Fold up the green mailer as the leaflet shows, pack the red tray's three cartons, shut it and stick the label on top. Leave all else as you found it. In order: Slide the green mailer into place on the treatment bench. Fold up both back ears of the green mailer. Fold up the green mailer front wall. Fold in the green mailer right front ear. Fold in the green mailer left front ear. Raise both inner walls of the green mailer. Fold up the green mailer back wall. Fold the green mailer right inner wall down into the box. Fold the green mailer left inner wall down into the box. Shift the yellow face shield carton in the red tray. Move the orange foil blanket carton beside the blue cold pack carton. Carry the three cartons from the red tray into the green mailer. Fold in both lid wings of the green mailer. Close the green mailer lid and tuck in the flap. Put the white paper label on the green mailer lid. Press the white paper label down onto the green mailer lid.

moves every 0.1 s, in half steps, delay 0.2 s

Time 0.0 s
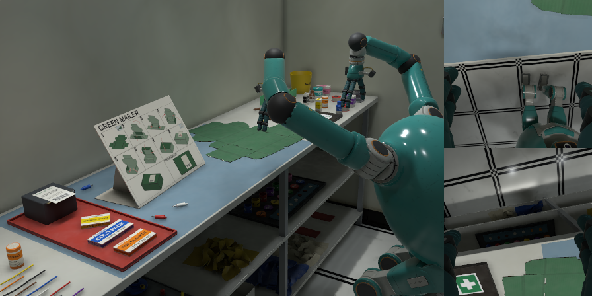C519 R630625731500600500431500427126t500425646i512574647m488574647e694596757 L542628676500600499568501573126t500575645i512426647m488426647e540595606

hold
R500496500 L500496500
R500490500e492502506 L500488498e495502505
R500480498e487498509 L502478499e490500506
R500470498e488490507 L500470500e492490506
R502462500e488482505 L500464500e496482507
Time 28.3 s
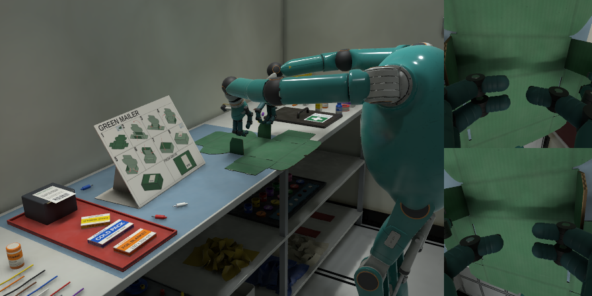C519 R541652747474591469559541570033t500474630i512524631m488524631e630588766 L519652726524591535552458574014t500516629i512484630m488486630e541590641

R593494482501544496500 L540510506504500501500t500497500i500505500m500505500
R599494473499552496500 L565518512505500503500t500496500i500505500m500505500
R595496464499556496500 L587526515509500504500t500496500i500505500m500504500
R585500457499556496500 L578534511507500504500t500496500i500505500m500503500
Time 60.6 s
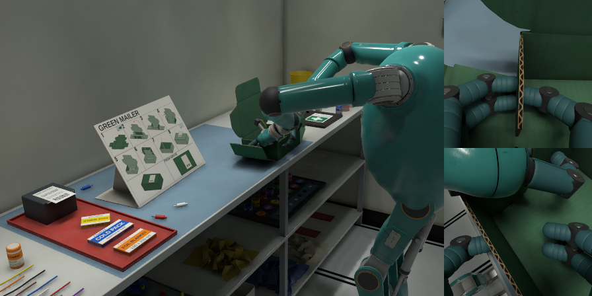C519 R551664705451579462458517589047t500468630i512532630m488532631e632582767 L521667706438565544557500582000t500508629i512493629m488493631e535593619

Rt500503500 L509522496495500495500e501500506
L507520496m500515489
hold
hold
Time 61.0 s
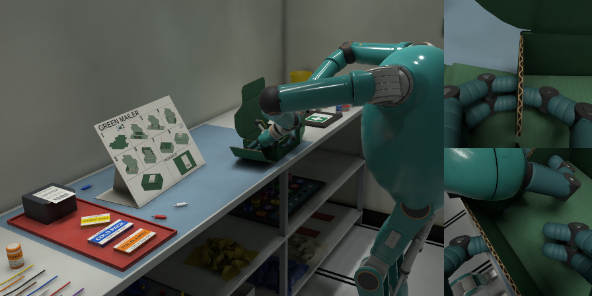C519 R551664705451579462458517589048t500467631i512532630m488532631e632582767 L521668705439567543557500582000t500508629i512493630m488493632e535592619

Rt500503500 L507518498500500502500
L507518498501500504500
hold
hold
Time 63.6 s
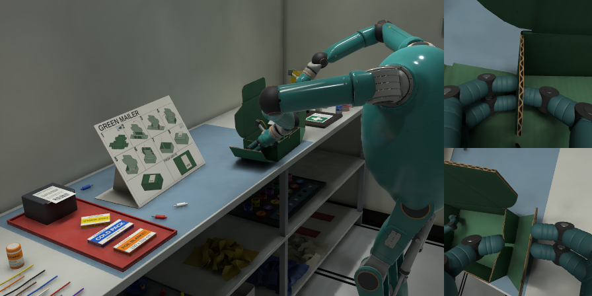C519 R567636769436575487525537590024t500478629i512520630m488520630e672563782 L521668705438566543557500582000t500508628i512493630m488493631e535592619

R506580518496490507500e505570503
R481568477496500501500t500492501i500508501m500508501e473536500
R450528428495510497500t500493501i500506500m500506500
R433498403495512497500t500494500i500505500m500505500
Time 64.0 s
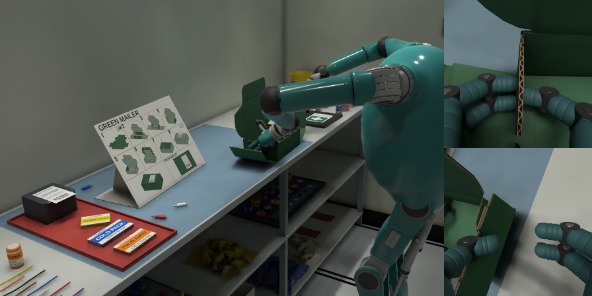C519 R570651775433570476513543589035t500473629i512526630m488526630e679581785 L521668705438566543557500582000t500508628i512493630m488493631e535592619

R438494409496506499500t500493503i500506503m500506503
R454504427498500500500i500504503
R470512445t500496503
R484516463500498502500t500499500i500500499m500500499
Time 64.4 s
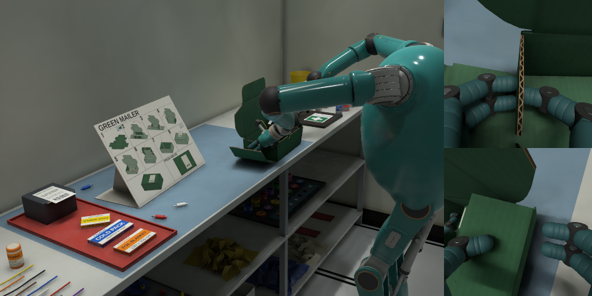C519 R557652756432570477519546587050t500465631i512533632m488532632e664577783 L521668705438566543557500582000t500508628i512493630m488493631e535592619

R498514483499498504500t500501500
R502516492501500502500t500501500
R496518499510506500500t500501500e496520499
R490518500517510498500t500502499
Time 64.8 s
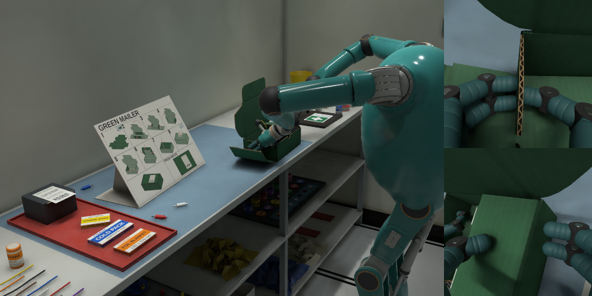C519 R555654749431569477517547587052t500464632i512533632m488533632e658577781 L521668705438566543557500582000t500508628i512493630m488493631e535592619

R487518503524516496500t500509498i500495499m500492499
R486522507527522492500t500504500m500490499
R489524512530524489500t500500501m500494499
R492524515530526485500i500494499m500495499
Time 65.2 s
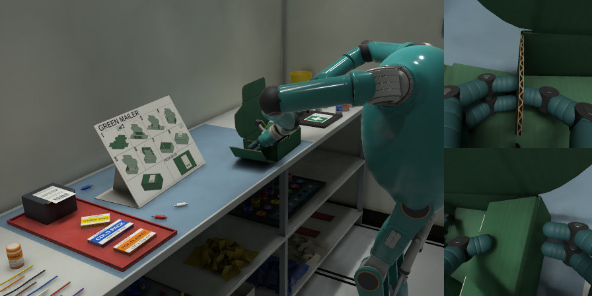C519 R553658749431572492526534591045t500467631i512531631m488529632e656584780 L521668705438566543557500582000t500508628i512493630m488493631e535592619

R497524514529526484500t500498500i500488499m500489499
R498524510526524486500i500488500
R501526506522520487500i500490500m500495500
R501524502515516489500t500501500i500495500m500496500
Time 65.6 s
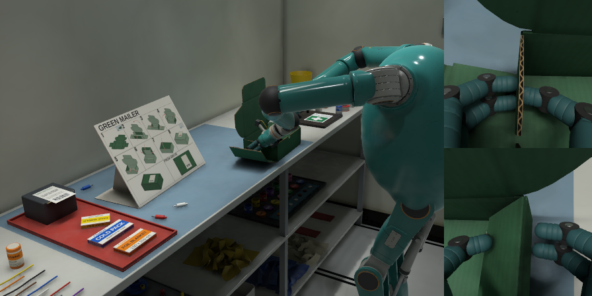C519 R552663752440577520545511589038t500465631i512522630m488520631e648589777 L521668705438566543557500582000t500508628i512493630m488493631e535592619

R502518500510510494500t500505498i500499499m500498499
R500510500505504497500t500511496i500496497m500494497
Rt500514495i500494496m500492496
R500502502t500507498i500497498m500496498
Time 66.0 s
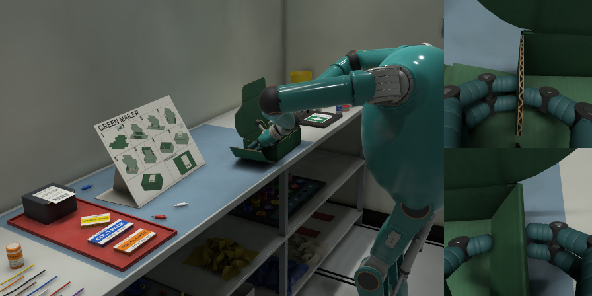C519 R553667753447578534553499585031t500467630i512515630m488515630e641592772 L521668705438566543557500582000t500508628i512493630m488493631e535592619

Rt500506498i500497498m500495497
Rt500507497i500495498m500493497
Rt500508496m500493496
R500500502502502499500t500514494i500488496m500486495
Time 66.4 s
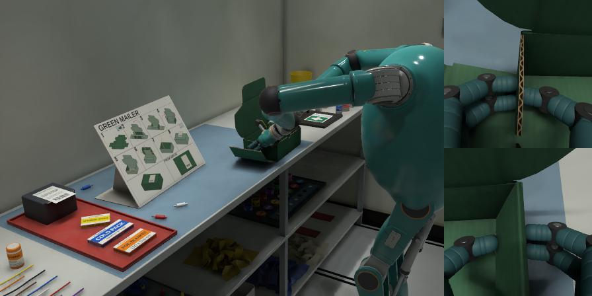C519 R553667753447578534553499584024t500472629i512514629m488513629e640592772 L521668705438566543557500582000t500508628i512493630m488493631e535592619

R501502504505504497500t500515494
R502502507505504497500i500489496m500486495 L500518498
R503502505505504497500t500514494i500490496
R501502504t500515493i500491496m500488495
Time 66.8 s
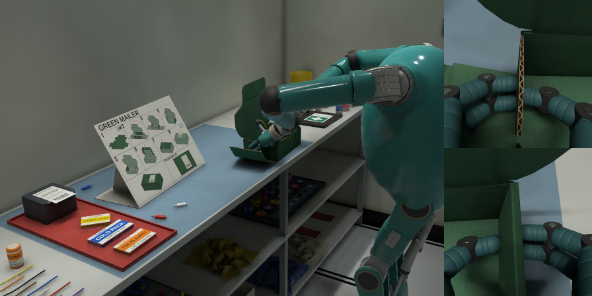C519 R553667754449578537555497584017t500475629i512509628m488509629e640592772 L521668705438566543557500582000t500508628i512493630m488493631e535592619

R501502504502504499500t500516491i500491495m500488494
Rt500516491i500491495
Rt500520490i500487495m500485493
hold
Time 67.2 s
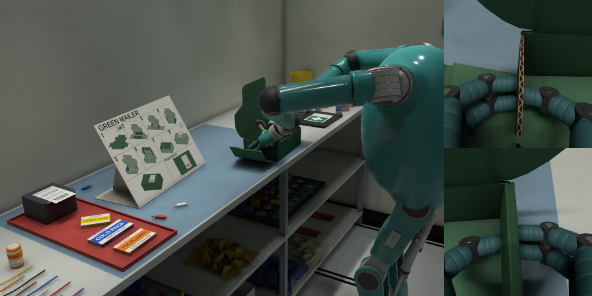C519 R554667754451578539557494582013t500476630i512506628m488506629e639592771 L521668705439566543557500582000t500508628i512493630m488493631e535592619

hold
hold
hold
R498506501502502500500t500516491i500490495m500488494
R498508501506502501500t500514492i500492496m500490495
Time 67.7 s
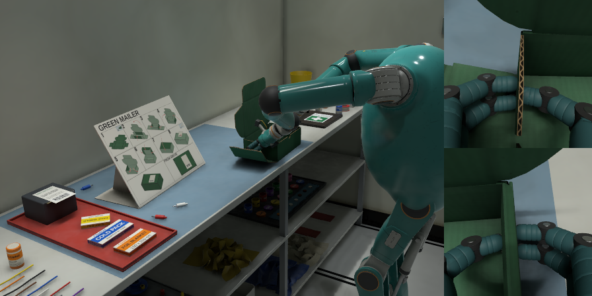C519 R554667755451578540557494582010t500477631i512505629m488505630e639592771 L521668705438566543557500582000t500508628i512493630m488493631e535592619

R498512501507504504500t500512493i500494497m500492496
R498516501506504508500t500511494m500493497
R500522502509502513500t500510495i500495497
R499526504512500517500t500509496i500495498m500494498
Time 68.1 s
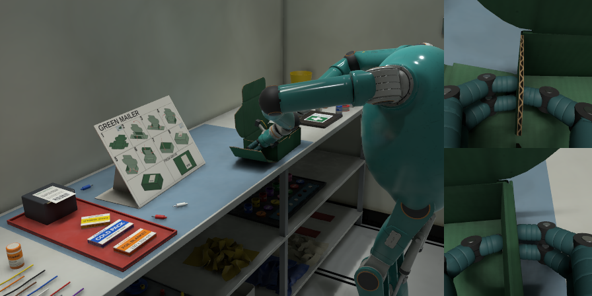C519 R554667755449574543558493581010t500478630i512505630m488505630e638593771 L521668705438566543557500582000t500508629i512493630m488493631e535592619

R500530502512500517500t500508496
R501536502512500517500i500496498
Rt500504498
hold
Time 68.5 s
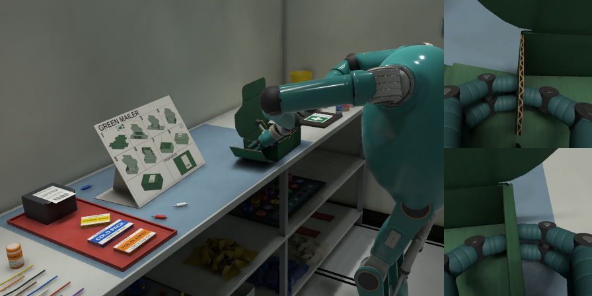C519 R553666755445569547560493580006t500482628i512505630m488505630e639595770 L521668705438566543557500582000t500508629i512493630m488493632e535592620

hold
R501526502500496500500t500504498i500494497m500492497
R502520500491496487500t500506497i500492496m500490496
R500512502495494495500i500492496e501492502
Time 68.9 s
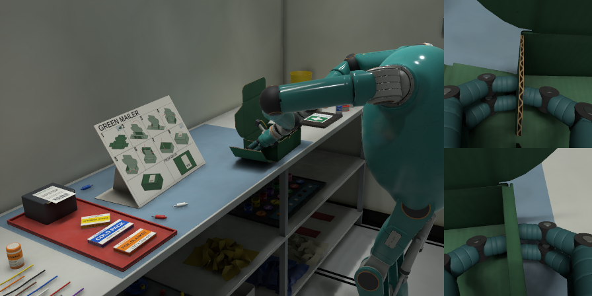C519 R553667755445569547560493580005t500483628i512505630m488505630e639596770 L521668705439566543557500582000t500508628i512493630m488493632e535592620

R500512500501496504500
R500518500509498515500t500507497i500494497
R500524500515500522500
R500528498513500522500e494520490
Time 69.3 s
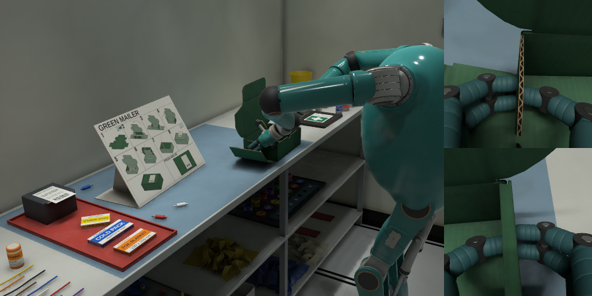C519 R554667755448574543558494581004t500483627i512504629m488504630e639593771 L521668705439566543557500582000t500508629i512493630m488493632e535592619

R502536499514500520500e481506487
R502538499514500518500e484516488
hold
hold
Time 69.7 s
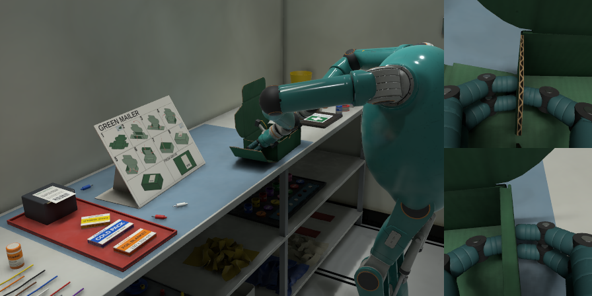C519 R553666755441567545558496582004t500483628i512504630m488504631e638591771 L521668705438566543557500582000t500508629i512493630m488493632e535592620

R504530499503506495500
R504522499497506479500
R502516499503504488500
R503516497
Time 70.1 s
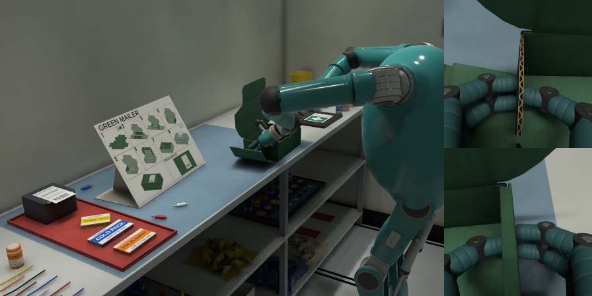C519 R553667755447573543558495581004t500483628i512504629m488504631e637588770 L521668705438566543557500582000t500508629i512493630m488493631e535592619

R503524497513502515500
R502530499517500525500
R503536497515500522500e496542491 L500518498
R505544497516500520500e478522480
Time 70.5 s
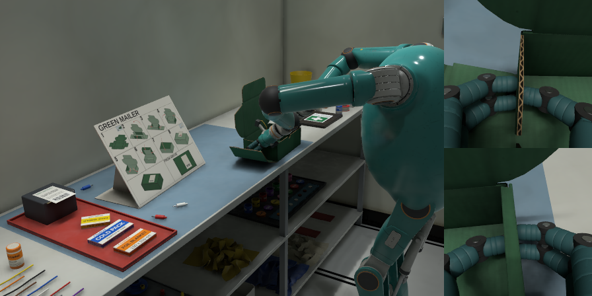C519 R553666756445569548560493580004t500483628i512504630m488504631e635589769 L521668705438566543557500582000t500508629i512493630m488493632e535592619

R507546498516500520500e476522480
hold
Ri500492495m500490494
hold
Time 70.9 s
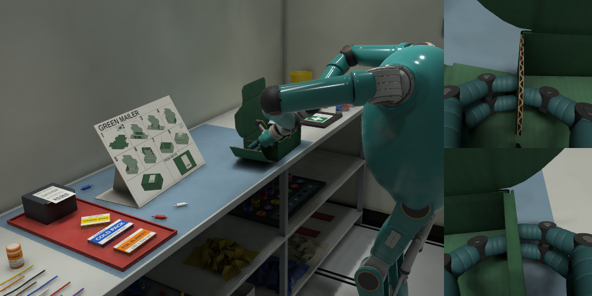C519 R552665756440564548559494581004t500484628i512506631m488506632e633586768 L521668705438566543557500582000t500508629i512493630m488493631e535592620

hold
R511540498499504494500t500503498i500492496m500491495
R511530498489504477500i500493496
R507522498495502486500t500502499i500494497m500492496
Ri500496498m500494496
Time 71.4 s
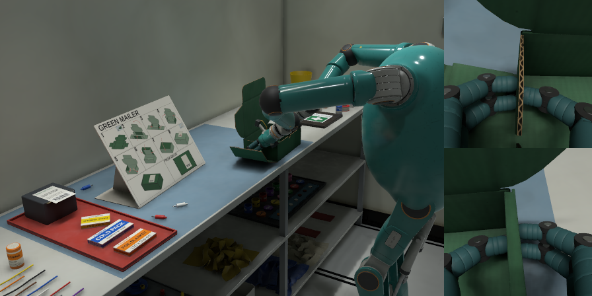C519 R552666755444569546559494581004t500484627i512506630m488506632e633584768 L522668705438566543557500582000t500508629i512493630m488493631e535592619

R502520499513500515500t500502500i500497499m500494497
R502528499517500525500m500495497
R505532497515500524500i500496498
R507542496515498522500
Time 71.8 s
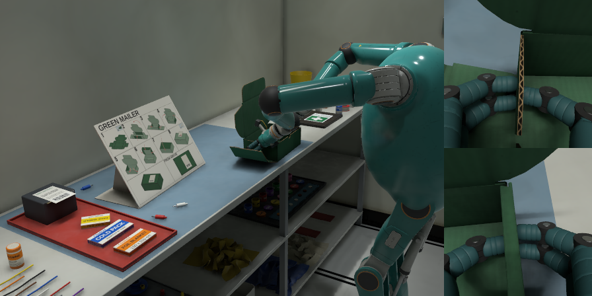C519 R553667756447571546559492580005t500483627i512505630m488505631e632584768 L521668705438566543557500582000t500508629i512493630m488493631e535592619

R510546494514498518500
hold
hold
R513550497i500495497
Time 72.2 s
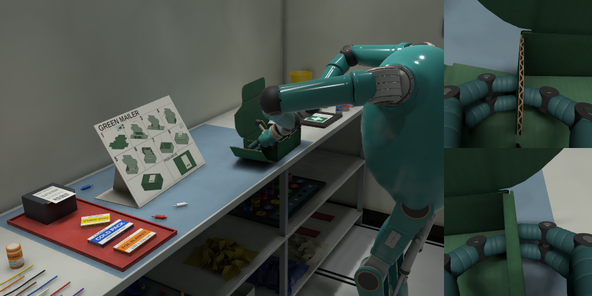C519 R552665756440564548559495580005t500483628i512506631m488506632e634586768 L521668705438566543557500582000t500508629i512493630m488493631e535592620

Rt500501499
hold
R513548497510504509500t500502499i500494497m500492496
R513540497500502492500t500506497i500491495m500490494
R513528497491500479500m500489494e491488494
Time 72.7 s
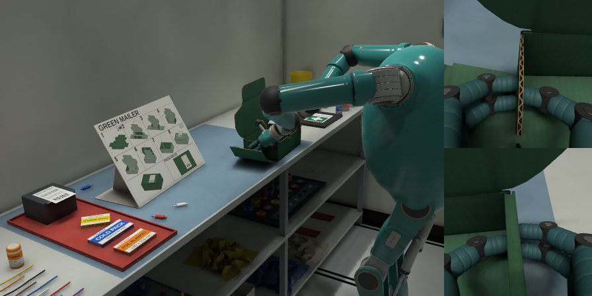C519 R552665756440565548559495581006t500483628i512506631m488506632e634586768 L521668705438566543557500582000t500508629i512493630m488493631e535592619

R507518498497498489500t500509496i500489495m500487494
Ri500490496m500488494
R504522499511500515500
R502530499517500525500
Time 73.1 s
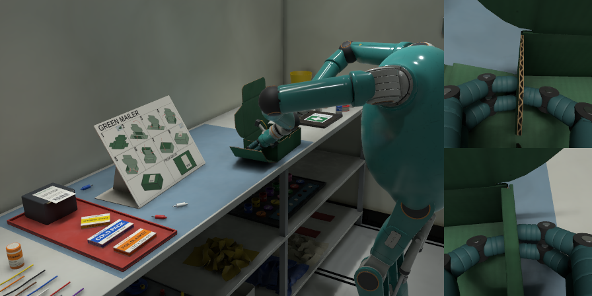C519 R553667755449575543558493581004t500483628i512504630m488504632e632582768 L521668705438566543557500582000t500508629i512493630m488493631e535592619

R505534497515500524500
R505542497515500522500e492548490
R505544497516500520500e489546487
hold
